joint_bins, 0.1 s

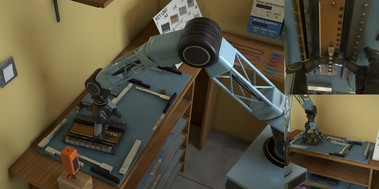R joints -37 41 -17 94 14 47 81, 708 302 37, 0 -1 -100, 40 -92 1, 8, tips 0 -19 158, 30 100 173, 0 12 160, -30 110 169. Torso joints 445. Camera -124 1021 1223, 49 -57 -67, -76 -65 0

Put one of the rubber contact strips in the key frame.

128 127 128 128 128 129 128 0 128 128 128 128 128 128 128 128 128 128 128 128 128
